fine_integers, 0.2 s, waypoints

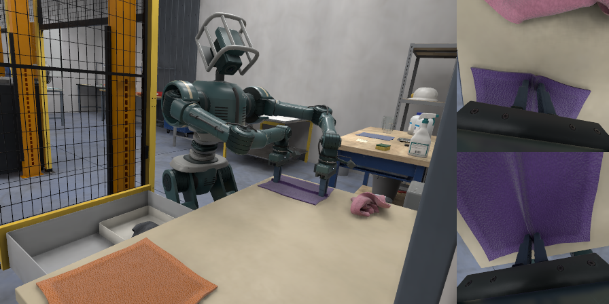R 284 153 171, 1 0 -100, 21 -98 0, 7. L 483 197 171, 1 0 -100, 21 -98 0, 19. Base. Camera 1024 -820 568, -72 65 -24, 66 75 8
28428,15271,17143,-31206,-3333,-157,716,48348,19714,17142,-31225,-3351,-131,1866,0,0,0

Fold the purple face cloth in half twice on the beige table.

28539,15277,16843,-31242,-3338,1,546,48257,19812,16742,-31218,-3350,5,966,22,-9,-3
